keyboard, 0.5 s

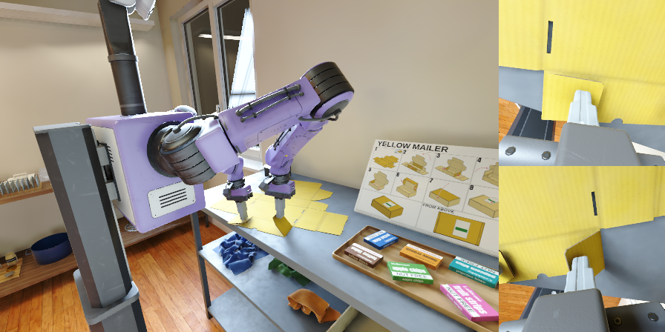R 79 406 776, -2 100 1, 86 2 -51, 0. L -57 447 857, 12 99 -7, 85 -14 -51, 0. Base. Camera 469, -2 27 96, 100 8 0

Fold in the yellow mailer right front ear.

R> d1 f18 i2 j3 L> a52 r73 w34 i1 j2
